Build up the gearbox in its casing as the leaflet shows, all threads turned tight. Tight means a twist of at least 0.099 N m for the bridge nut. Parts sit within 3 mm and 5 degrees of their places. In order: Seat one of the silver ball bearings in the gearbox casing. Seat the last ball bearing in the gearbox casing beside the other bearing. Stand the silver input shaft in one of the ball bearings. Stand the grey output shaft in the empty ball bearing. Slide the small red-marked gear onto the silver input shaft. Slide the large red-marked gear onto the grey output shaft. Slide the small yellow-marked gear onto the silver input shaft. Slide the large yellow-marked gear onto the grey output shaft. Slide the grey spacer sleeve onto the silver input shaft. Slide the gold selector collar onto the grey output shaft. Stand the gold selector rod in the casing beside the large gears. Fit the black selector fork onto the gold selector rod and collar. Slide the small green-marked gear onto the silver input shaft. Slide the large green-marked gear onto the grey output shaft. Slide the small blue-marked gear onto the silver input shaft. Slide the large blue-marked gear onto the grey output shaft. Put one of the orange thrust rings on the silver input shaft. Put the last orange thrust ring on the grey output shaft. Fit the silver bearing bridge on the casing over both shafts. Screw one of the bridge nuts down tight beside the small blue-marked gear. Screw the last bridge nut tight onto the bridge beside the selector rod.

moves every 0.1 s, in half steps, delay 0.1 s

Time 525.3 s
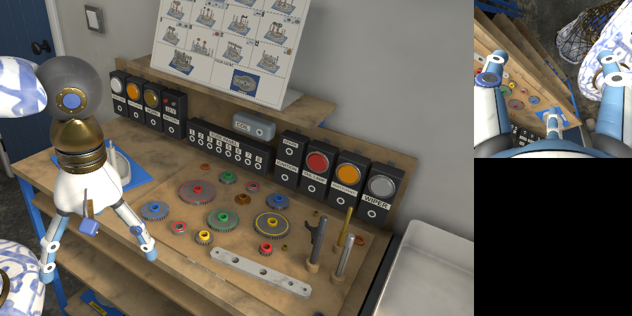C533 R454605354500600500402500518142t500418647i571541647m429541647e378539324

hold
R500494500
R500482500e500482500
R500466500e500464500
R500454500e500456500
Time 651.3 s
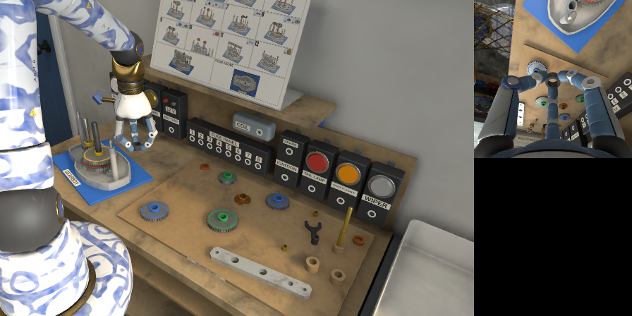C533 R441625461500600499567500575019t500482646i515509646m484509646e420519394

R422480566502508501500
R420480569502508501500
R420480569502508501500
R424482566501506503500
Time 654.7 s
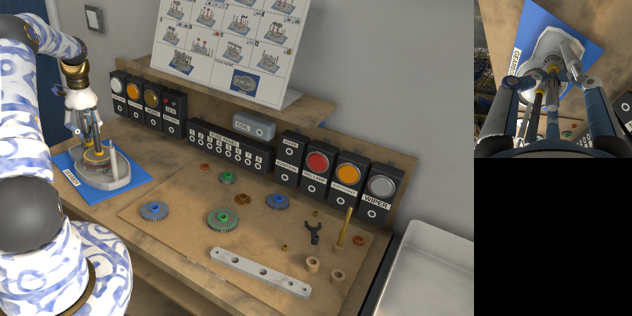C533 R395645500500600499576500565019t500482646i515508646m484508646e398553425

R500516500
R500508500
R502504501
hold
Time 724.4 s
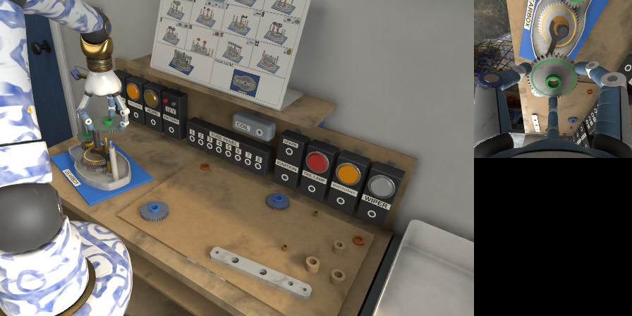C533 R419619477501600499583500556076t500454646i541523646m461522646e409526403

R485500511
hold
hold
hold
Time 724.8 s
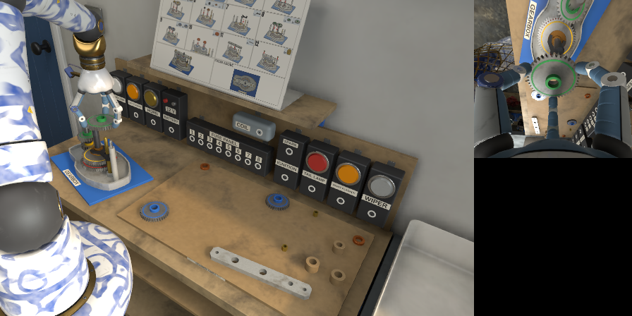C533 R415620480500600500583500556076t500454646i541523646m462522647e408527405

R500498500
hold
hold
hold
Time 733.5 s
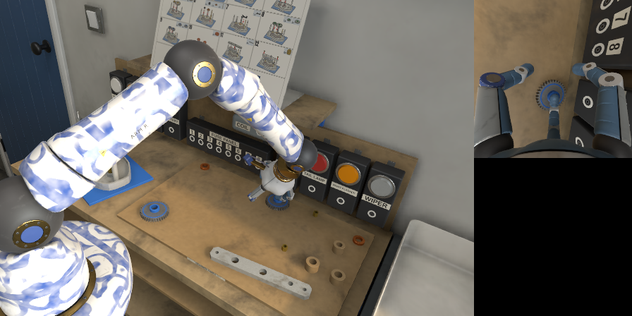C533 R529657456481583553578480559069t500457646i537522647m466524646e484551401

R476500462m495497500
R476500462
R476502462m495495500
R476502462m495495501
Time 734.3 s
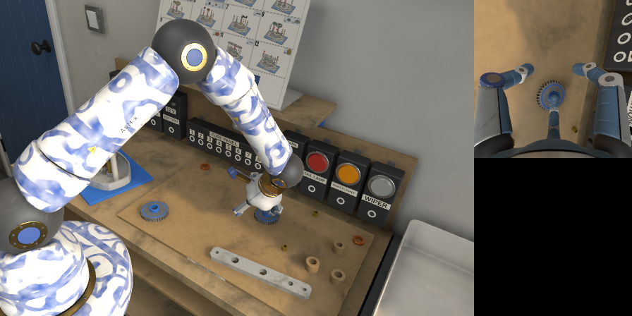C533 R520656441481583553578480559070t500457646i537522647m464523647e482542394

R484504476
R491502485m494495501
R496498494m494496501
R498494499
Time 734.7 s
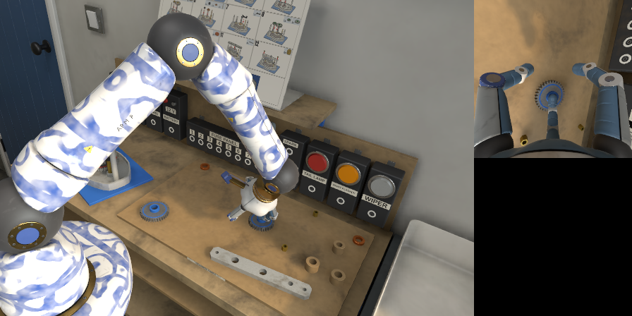C533 R517656437481583553578480559070t500457646i537522647m463520647e481540391

R502488501
R503480499m497498500
R501474496494500498500
R503472497489500496500m503503500
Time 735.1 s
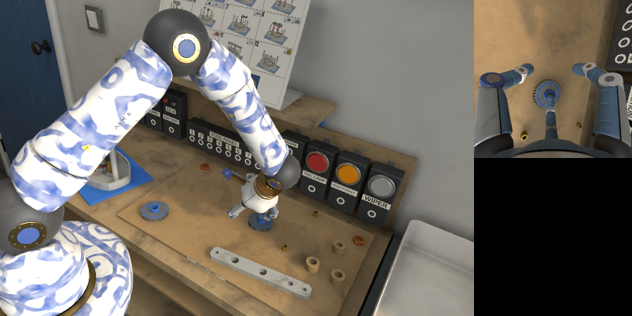C533 R517652436481584552578481559072t500457646i537522647m458517647e479537390

R507474499481500494500m504504499
R514478497473500491500m504504499
R520484499470500488500m502502500
R523492503470500488500
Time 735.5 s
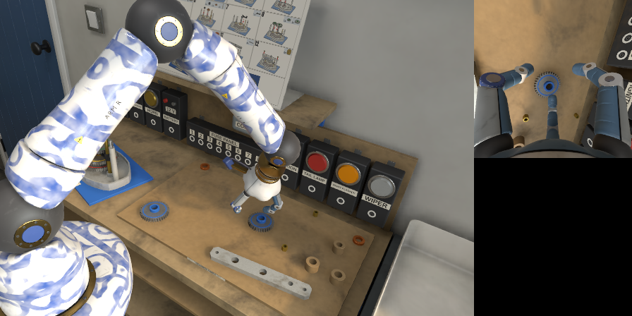C533 R519648435486591539577486562070t500457646i537522647m462521646e473534394

R525504503470500490500
R524510505470500490500
R519516506470500488500e476528555
R514520503472500489500e473530556
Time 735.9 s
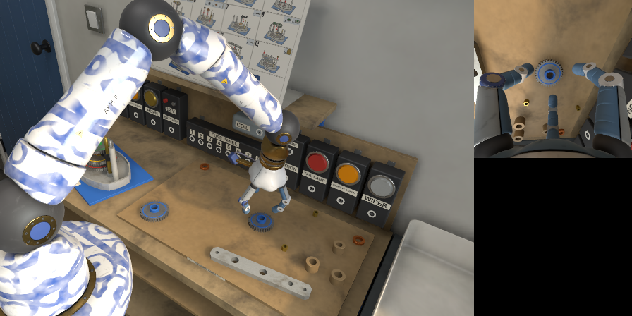C533 R525650435494599515577495564070t500457646i537522647m462522647e467539406

R507520503476500490500e477528547
R503518503480500490500e481524536
R501516503488500493500
R502512501494500498500
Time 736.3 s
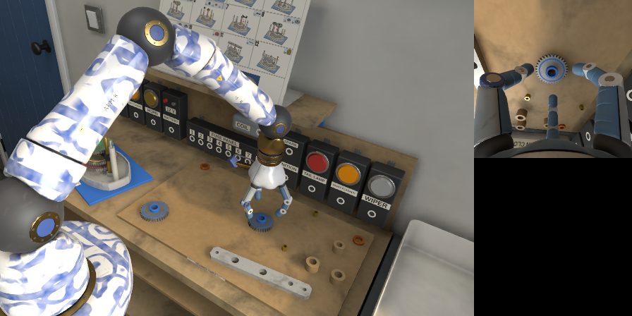C533 R526654436500600501576499564070t500457646i537522647m462522647e463544413

R501508498
hold
hold
hold
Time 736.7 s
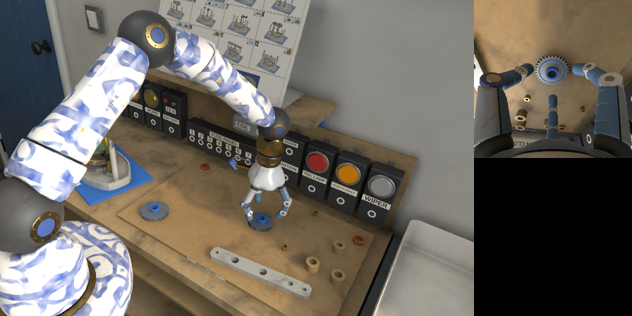C533 R526655435500600500577500564070t500457646i537522647m462522647e464544414

hold
R501510498t500499500i501501500m499500500
R501520496
R501528496
R499532497
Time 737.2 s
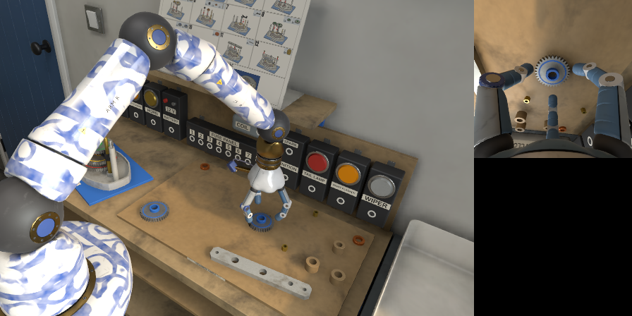C533 R526657435500600500577500564071t500457646i538522647m462522647e465545414

R499528497
R501520498
R500512500
R500508500
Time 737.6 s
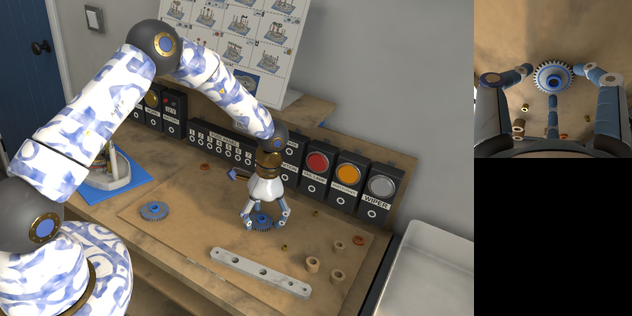C533 R526663435500600500577500564072t500456646i538522647m462522647e467548415

Rm500501500
hold
hold
Rt500505500i496497500m504498500
hold
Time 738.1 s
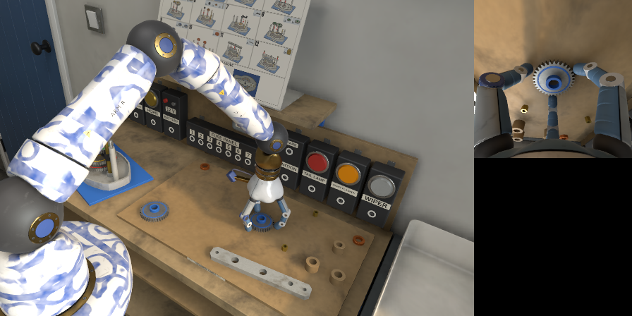C533 R527663435500600500577499564072t500456646i538522646m462521646e467549415

Rt500505500
Rt500505500i496498500m504498500
Rt500505500i496498500m504498500
Rt500505500i496498500m504498500
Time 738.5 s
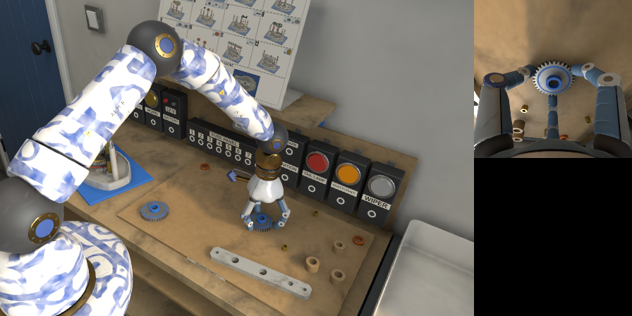C533 R527663435500600500577500564064t500462647i535520646m464520646e467549415

Rt500499500i501500500m504498500
Rt500499500i501500500m504498500
Rt500504499i495497499m504498499
Rt500510498i488494498m510495498
Rt500515496i482490495m516491495
Rm516491495
R500498500t500514496
R500486500
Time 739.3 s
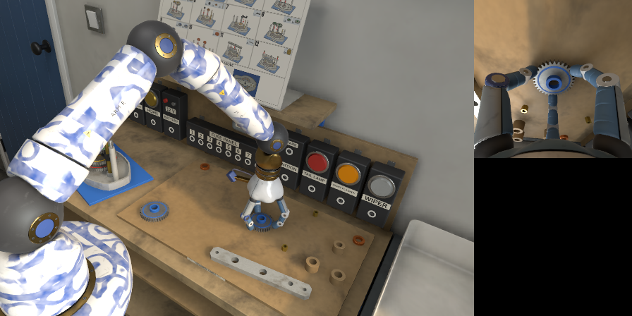C533 R526663435500600500576500564059t500464646i533520646m468518646e467549415

R489472506i484490495
R466462514
R442456526
R421456535
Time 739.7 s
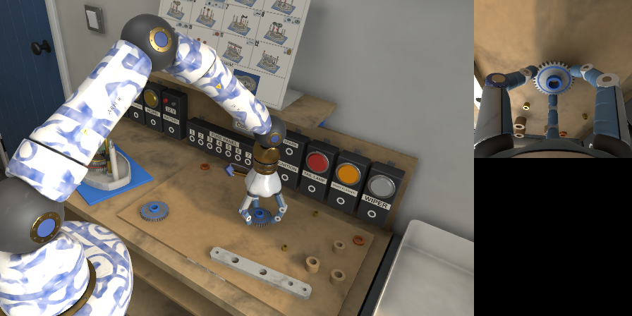C533 R523659436500600501576500564058t500464646i533520646m468518646e463545415

R409458539
R404460541e422466501
R406460542e425470500
R405460544e432472492
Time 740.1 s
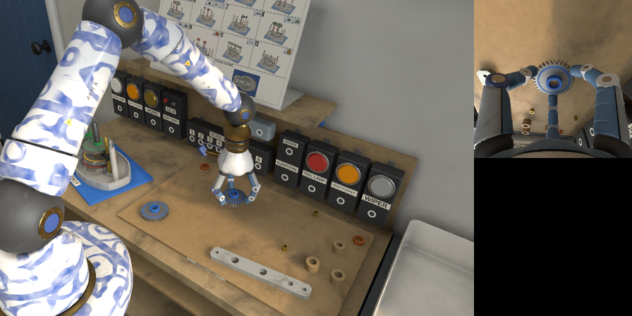C533 R505650444500600501576499564058t500464646i533520646m468518646e448536414

R406462542
R406462540
R406462542
R404462541
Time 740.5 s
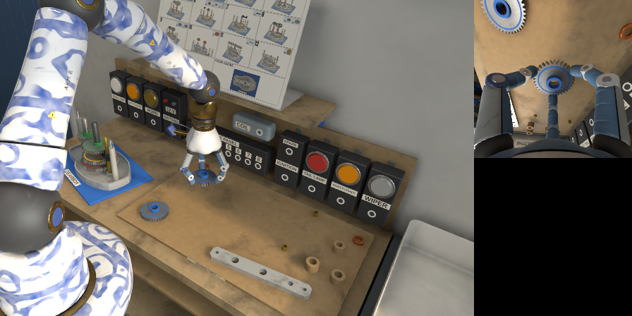C533 R484642453501600500577499564058t500464646i533520646m468518646e434530411

R406462540i484489495
R406462542
R406462542
R406462542
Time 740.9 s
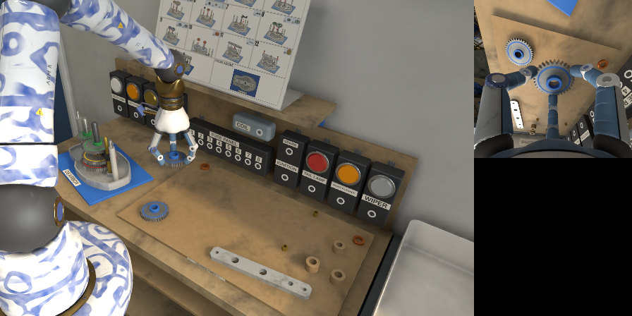C533 R464634463501600500577500564058t500464646i533520646m468519646e422527407

R406462540e455500493
R405462544
R403462543
R406462540
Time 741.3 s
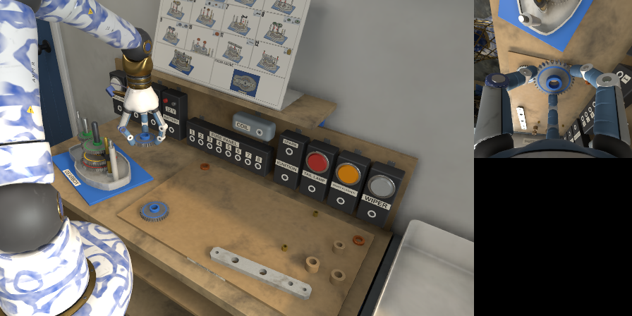C533 R443625472501600500577500564058t500464646i533520646m468519646e413526405

R407464542
R407472544
R405482548
R406494553
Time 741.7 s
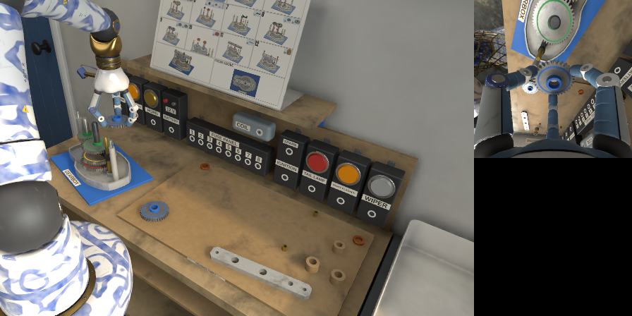C533 R420618483501600500577500564058t500464646i533520646m468519646e404530407

R417508551e464546535
R435516545
R457516532
R475512520
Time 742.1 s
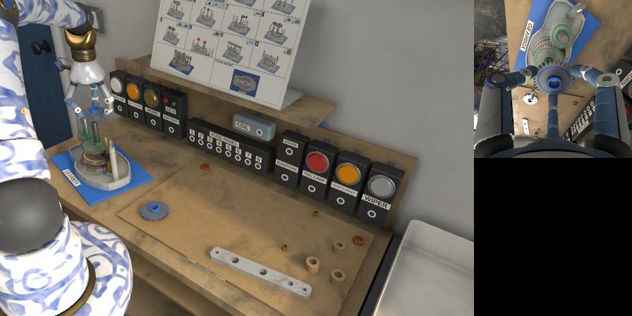C533 R405619492501600499577500564058t500464646i533520646m468519646e399538413

R487508510
R496502505
hold
hold
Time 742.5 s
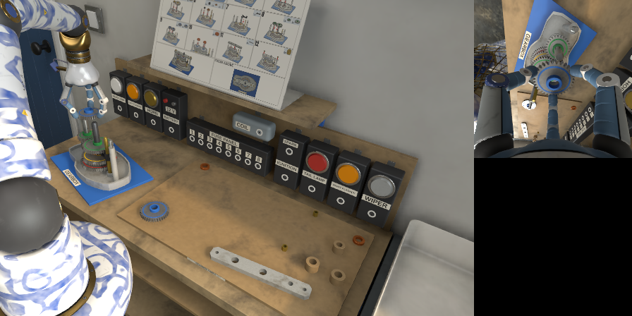C533 R401621495501600500577500564058t500464646i533520646m468519646e397541416

R500498500
hold
hold
hold
R491500507i484488495
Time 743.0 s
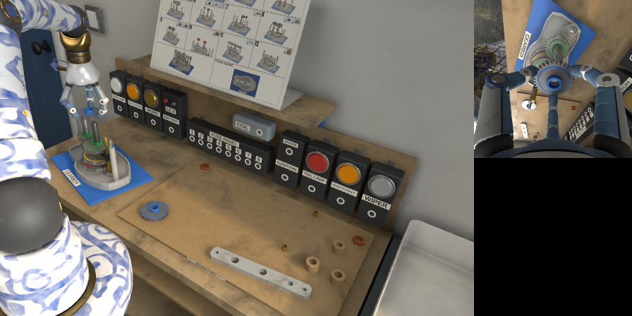C533 R401622495500600500577500564058t500464646i533520646m468519646e397541416

R479502515
R470506520
R469512522
R481516514
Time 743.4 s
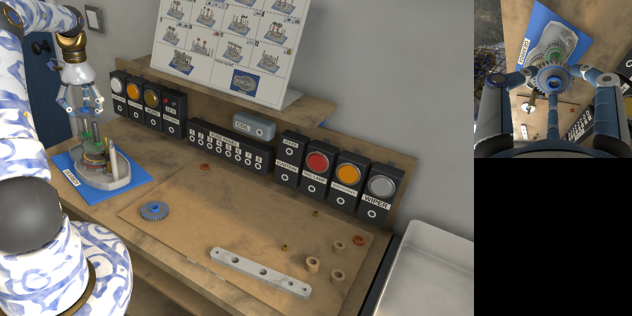C533 R396623499501600500577500564058t500464646i534519646m468519646e396545418

R494518504
R500514500
R500510500
R500508500
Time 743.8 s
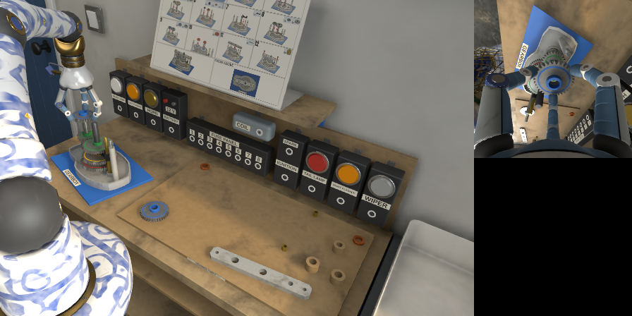C533 R394627500500600500577500564058t500464646i534519646m468519646e396548420

R501508498
R501512498
R500518500m514490496
R500526500
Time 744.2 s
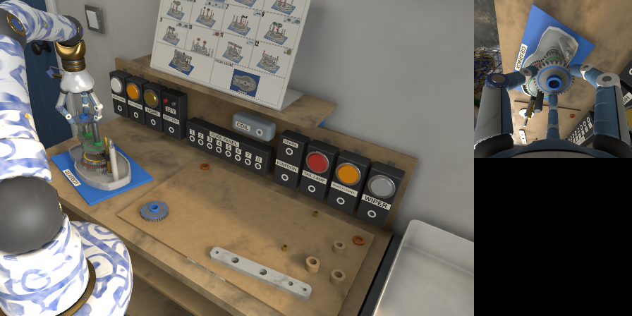C533 R394630500500600500577500564058t500464646i534519646m468519646e395549421

R500532500
R501532498
R501526498
R501516498
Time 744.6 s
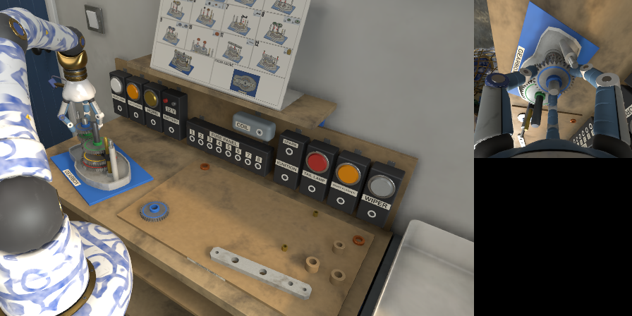C533 R394637500500600500577500564058t500464646i533519646m468518646e395551422

R500508500
hold
R500500500
hold
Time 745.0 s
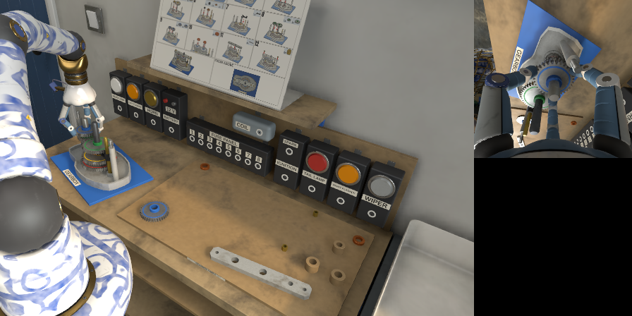C533 R394639500500600500577500564059t500464647i534519646m468518646e395552422

hold
Rt500510498i488492497m511493497
R500498500t500503499i496497499m504498499
R500496500t500499500i501500500m499500500
R500494500t500499500i501501500m499501500
R500482500t500499500i501501500m499501500
R501468498t500498500i502501500m498501500
R501448498t500494500i505503500m495503500
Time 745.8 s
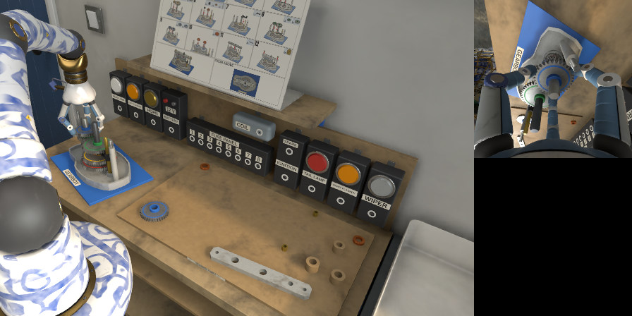C533 R394637500500600500577500564062t500462647i535520646m466519646e395551422

R503430497500502500500t500491500i507504500m493504500
R513418488500504500500i505503500m494504500
R528418474498504499500e508458471
R549450453498504499500t500498500
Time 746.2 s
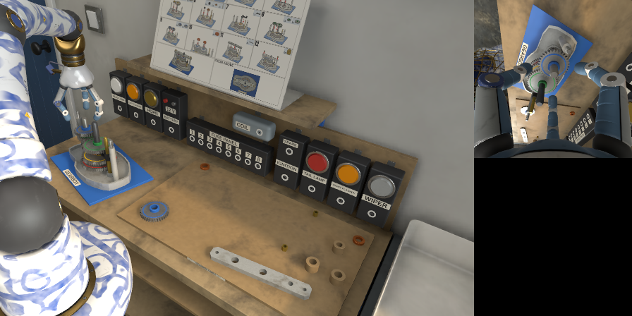C533 R396621498500600501578499563078t500453647i541524647m459523646e397543417

R567492436498506499500
R574522429500506500500
R574536429500506500500
R574542429498506499500
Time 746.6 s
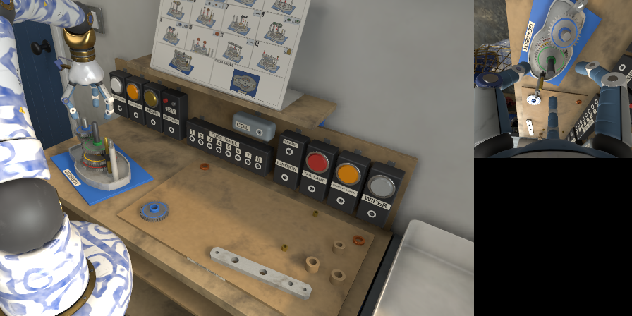C533 R408619487500600501580499560080t500452647i541524646m459524646e400533409

R573544430
R571544431498504499500
R571542430498506499500e520482482
R573542430498506499500
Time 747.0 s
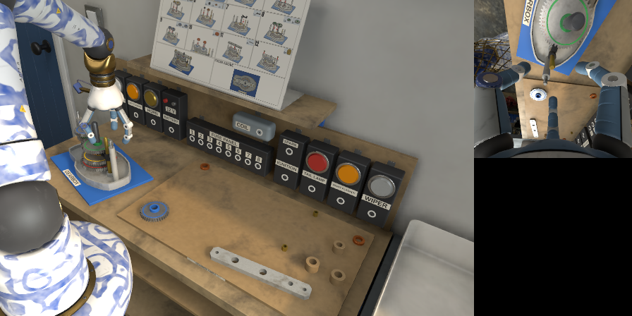C533 R424629472500600501582500558080t500452647i541524646m459524646e406526402

R571542431498506499500
R571544431499506497500
R571544431499506497500
R571548431
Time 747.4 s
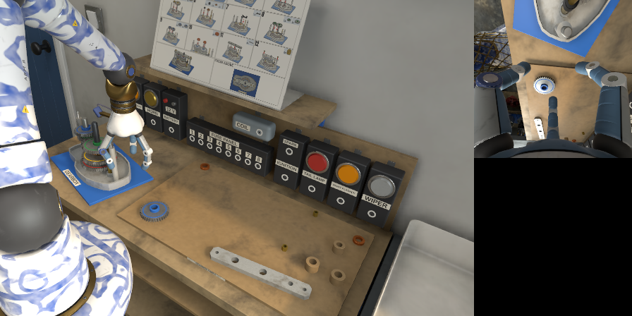C533 R439638456500600500584500554080t500452647i541524646m459524646e412523400

R567550436500504500500
R553548448500504500500
R538544464498504499500
R521534480
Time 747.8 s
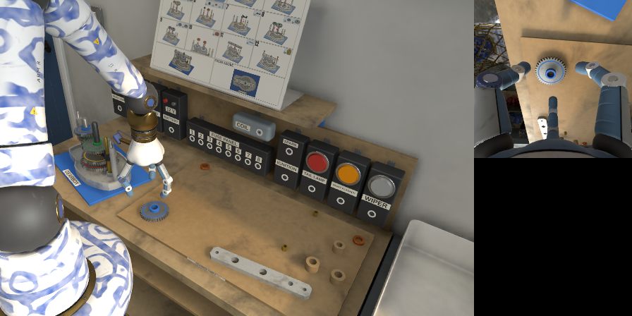C533 R453649443500600500586500551080t500452647i541524646m459524646e420524403

R508522490
R503512497
hold
hold
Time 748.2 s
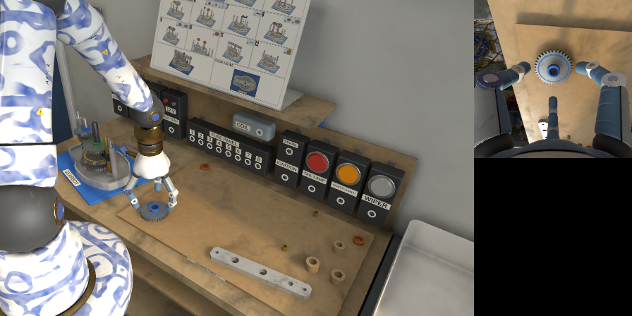C533 R456655440500600499586500550080t500452647i541524646m459524646e423526406

hold
hold
R498510499
R497520501e498512516
R499528502
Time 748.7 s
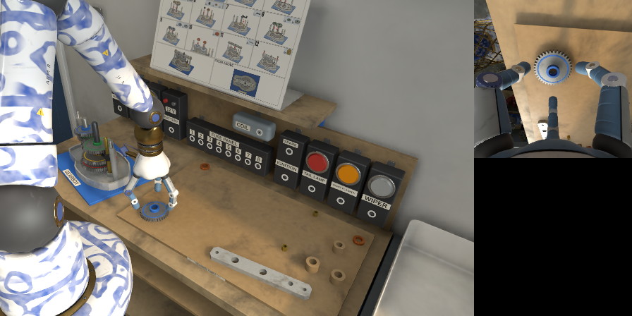C533 R456656440500600499586500550080t500452647i541524646m459524646e423527408

R499532502
R500528500
R500520500503502499500
R498512499
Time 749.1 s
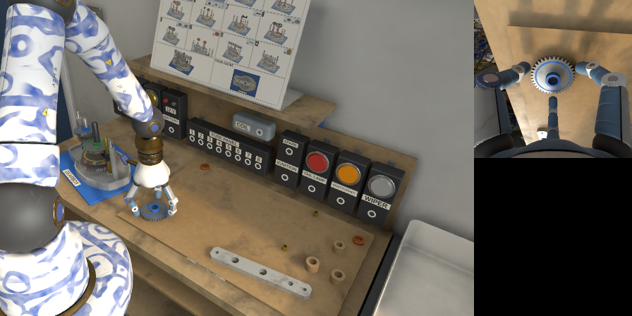C533 R456662441500600499587500550080t500452647i541524646m459524646e424530412

R500508500
hold
hold
Rt500505500i496498500m504498500
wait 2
Rt500505500i496497500m504497500
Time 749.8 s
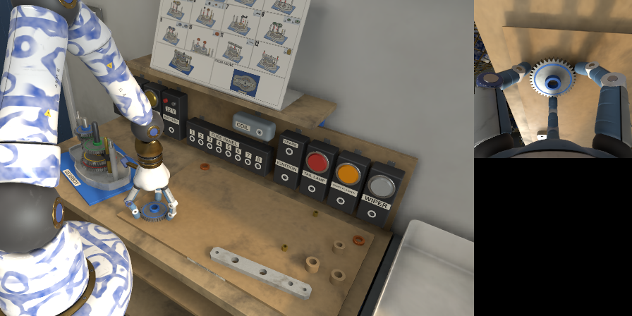C533 R456663441500600500587500550075t500455647i539523646m461523646e425531412

Rt500505500i496498500m504498500
Rt500505500i496498500m504498500
Rt500505500i496498500m504498500
Rt500505500i496498500
Rt500505500i500500501m500500501
Rt500503500i497498500m503498500
Rt500508498i489494498m511494498
Rt500514496i482490495m518490495
R500498500t500516496i481489494m519489494
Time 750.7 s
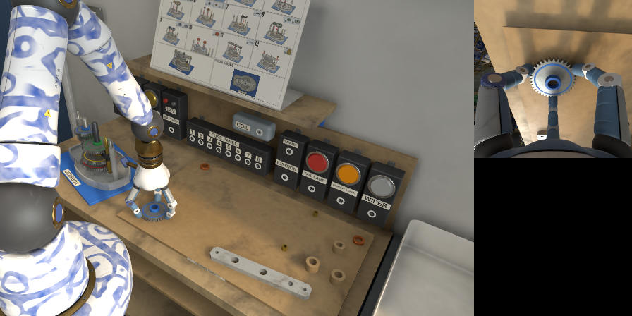C533 R455663441500600500587500550067t500458647i536521646m464521646e425531412

R500486500m519489495
R497466503
R489446511t500514497
R475428524
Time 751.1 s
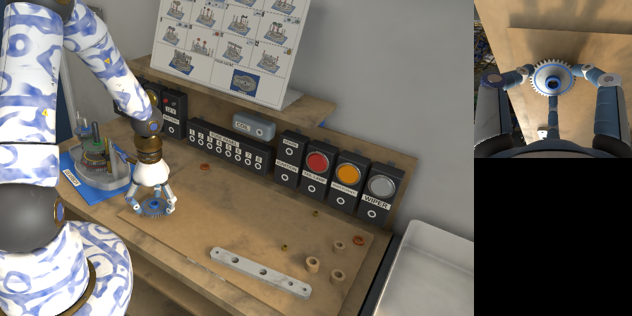C533 R455659441500600500587500550066t500459646i535520646m464521646e423529410

R461416538
R453412548500502500500
R448416554
R447420556
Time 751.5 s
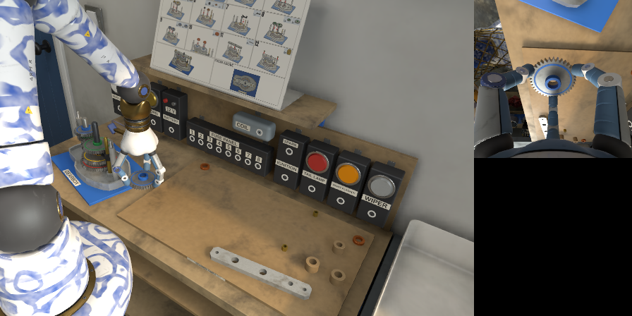C533 R447641450501600501587499549066t500459646i535520646m464521646e416523400

R445420556499502502500
R443424555e473500491
R441426560e472506500
R435440564500500500500
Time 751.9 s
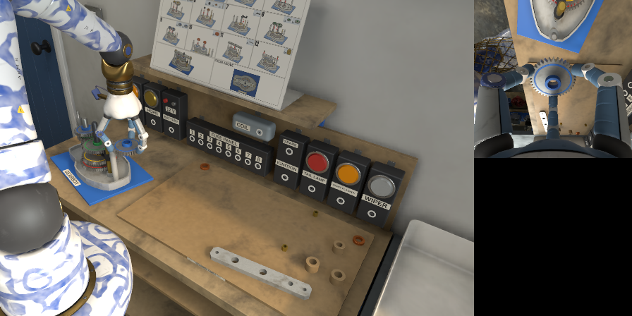C533 R433622464500600500588500548066t500459646i535520646m464521646e408521396

R427460568500502500500
R430482562
R440504551
R457512537
